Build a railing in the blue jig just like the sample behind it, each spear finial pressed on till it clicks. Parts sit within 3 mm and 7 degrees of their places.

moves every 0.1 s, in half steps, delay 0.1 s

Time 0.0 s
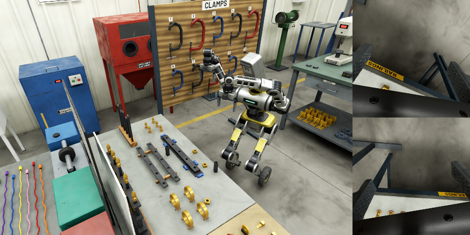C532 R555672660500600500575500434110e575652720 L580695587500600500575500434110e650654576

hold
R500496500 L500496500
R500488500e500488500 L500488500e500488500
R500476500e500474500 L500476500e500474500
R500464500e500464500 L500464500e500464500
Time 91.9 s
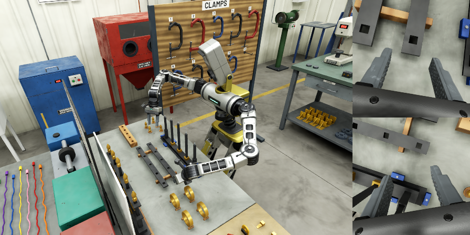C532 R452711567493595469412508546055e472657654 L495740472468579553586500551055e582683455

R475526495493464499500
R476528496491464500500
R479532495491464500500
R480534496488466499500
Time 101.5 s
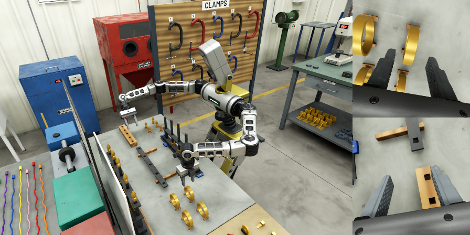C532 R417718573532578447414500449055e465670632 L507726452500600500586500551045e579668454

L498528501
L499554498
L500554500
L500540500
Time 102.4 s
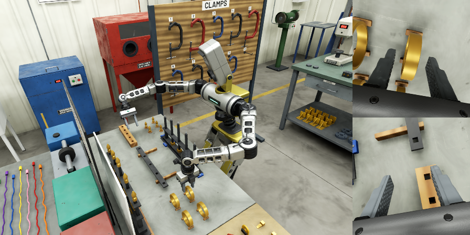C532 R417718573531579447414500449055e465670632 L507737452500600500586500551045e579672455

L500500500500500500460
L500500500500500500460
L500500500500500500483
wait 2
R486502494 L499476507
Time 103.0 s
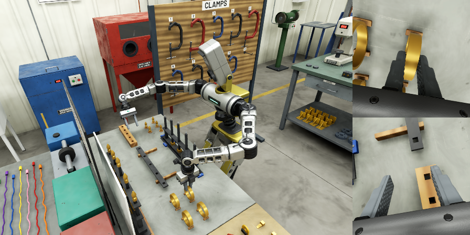C532 R417718573531579447414500449055e465670632 L507737452500600500586500551018e579672455

R474504488 L494452519
R481502489 L483436542
L476432568
Re499502498 L472432583e465468511
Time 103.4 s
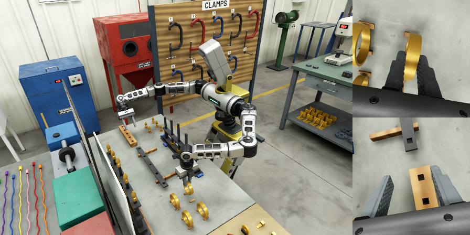C532 R413719571532579447414500449055e464671623 L506729457500600500586500551018e577669455

L471436586e461466515
L471440586
L472440588
L475440588
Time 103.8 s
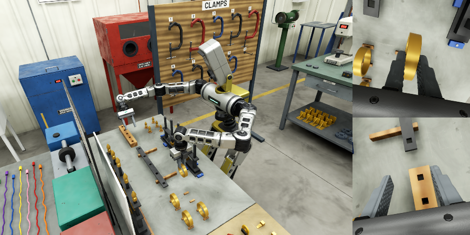C532 R413719571531579447414500449055e464671623 L499715475500600500586500551018e569662458

L475440588
L475442590
L475442590
L477442589
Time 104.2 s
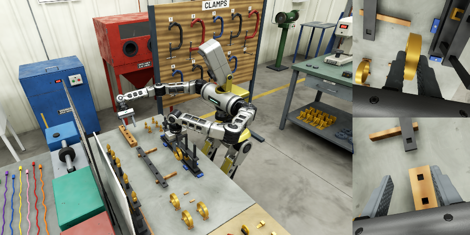C532 R413719571531579447414500449055e464671623 L493702495500600500586500551018e558656464

L478442591
L480444590
L481444592
L483444591
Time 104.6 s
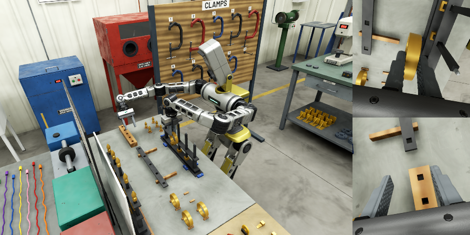C532 R413719571531579447414500449055e464671623 L488689515500600500586500551018e546649475

L483446593e468448571
L484448595e475442579
R500500500 L484448595e475454584
L485452597
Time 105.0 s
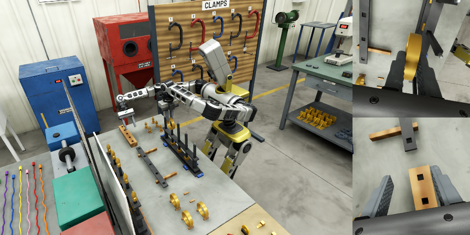C532 R413719571531579447414500449055e464671623 L484677535500600500586500551018e538638491

L488456597
L488470597e489470595
L487490591e492480589
L489526572
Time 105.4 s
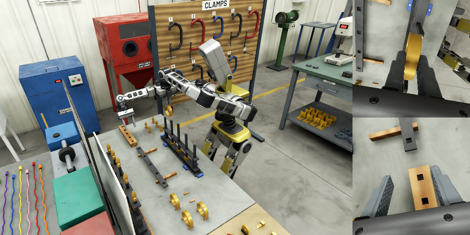C532 R413719571531579447414500449055e464671623 L480668557501600500586500551018e533632512

L492558551
L494572529
L497568517
L499542507
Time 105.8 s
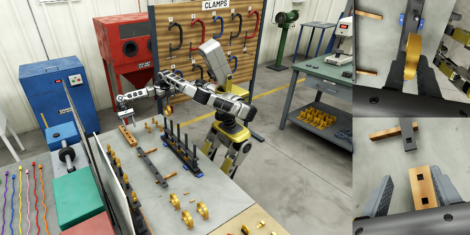C532 R413719571531579447414500449055e464671623 L478678569500600500586500551018e530635520

hold
hold
hold
L500498500
hold
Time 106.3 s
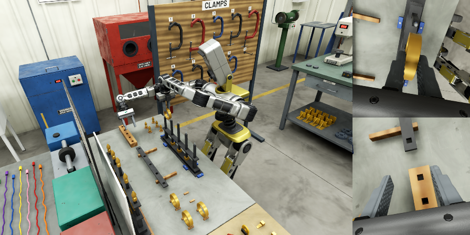C532 R413719571531579447414500449055e464671623 L478684570500600500586500551018e529638520

L500506500
L500516500
L501530497
L501544497
L500556500
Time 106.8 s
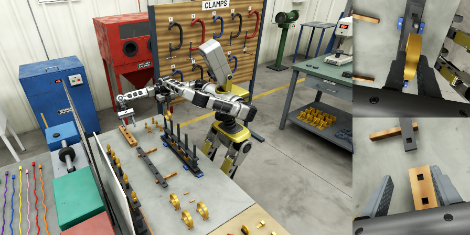C532 R413719571531579447414500449055e464671623 L478688570500600500586500551018e528639519

L500564500
L500568500
L500568500
L500558500
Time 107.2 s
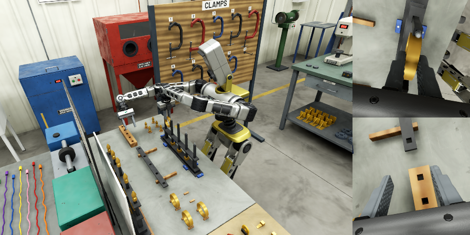C532 R413719571531579447414500449055e464671623 L478702570500600500586500551018e526646516

L500536500
L500516500
L502506499
hold
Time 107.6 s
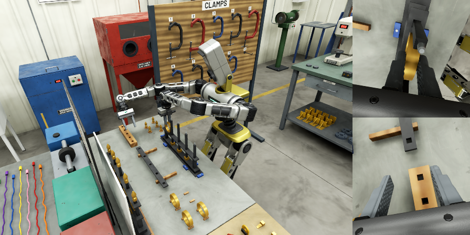C532 R413719571531579447414500449055e464671623 L478711570500600500586500551018e525650516

hold
L500502500500500500510
L500502500500500500509
hold
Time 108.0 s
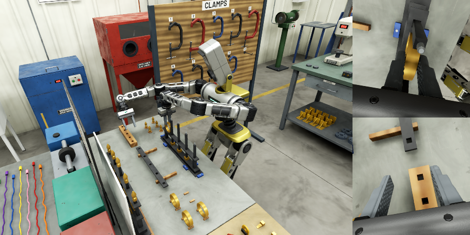C532 R413719571531579447414500449055e464671623 L478711570500600500586500551028e525650515

hold
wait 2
L500476500500500500518
L496452497
L478450482
